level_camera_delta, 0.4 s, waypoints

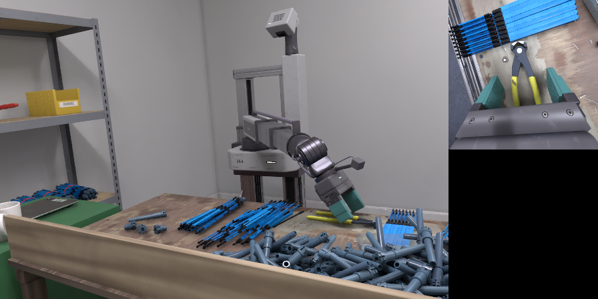R 302 345 944, 44 83 -35, -62 0 -78, 78. Base. Camera 378, -1 16 99, 100 8 0

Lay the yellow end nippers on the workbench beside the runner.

R500511500499500499500 B500500500
